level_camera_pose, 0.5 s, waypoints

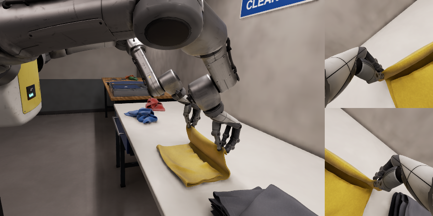R 222 294 637, 0 100 1, 94 0 33, 0, tips 17 40 135, 27 55 136, 7 56 136, -11 52 132. L 143 293 858, 0 100 0, -94 0 -33, 1, tips 17 -40 135, 24 -55 136, 7 -58 137, -11 -52 132. Base. Camera 1227, 1 24 97, 100 -3 0
R555573409500600501594500533000t500500500i500500500m500500500r500500500 L536573464500600500406500467001t500500500i500500500m500500500r500500500 B500500500

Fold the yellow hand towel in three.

R553575408t504533486i493480491m498488494 L533575464500600500406500467000t504468485i496520491m499511494r500499500
